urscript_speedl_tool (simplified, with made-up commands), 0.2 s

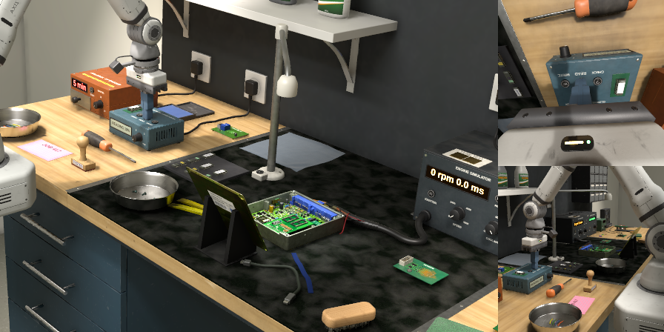R -218 718 2030, 4 100 4, -70 0 72, 0. Camera 796, 2 38 92, 100 -6 0

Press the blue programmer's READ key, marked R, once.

speedl(in_tool([-0.002, 0.000, -0.030, 0.00, 0.00, 0.00]), a=5)
rq_move(255)
